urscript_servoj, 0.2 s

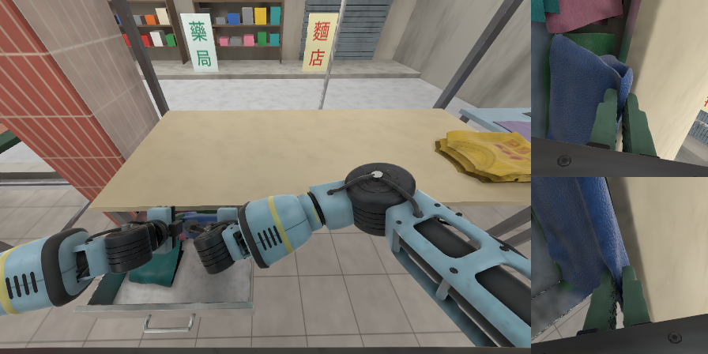R joints 107 -6 -111 94 32 -87 23, 500 95 828, 74 -1 -67, 67 0 74, 8. L joints 77 63 -81 129 13 -67 -9, 499 266 829, 74 0 -68, 68 0 74, 7. Torso joints 409. Base. Head 0 45. Camera 194 0 1318, 71 0 -71, 0 -100 0
servoj([1.8595, -0.0997, -1.9410, 1.6403, 0.5615, -1.5200, 0.4027]) # right
rq_move(237) # right
servoj([1.3503, 1.0935, -1.4137, 2.2480, 0.2191, -1.1714, -0.1564]) # left
rq_move(238) # left
set_torso([0.409])
set_base([0.000, 0.000, 0.0000])
set_head([-0.0010, 0.7846])

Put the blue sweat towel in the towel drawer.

servoj([1.8416, -0.1016, -1.9465, 1.6444, 0.5602, -1.5224, 0.4108]) # right
rq_move(242) # right
servoj([1.3539, 1.0965, -1.4535, 2.2535, 0.1921, -1.1753, -0.1213]) # left
rq_move(245) # left
set_head([-0.0032, 0.7846])
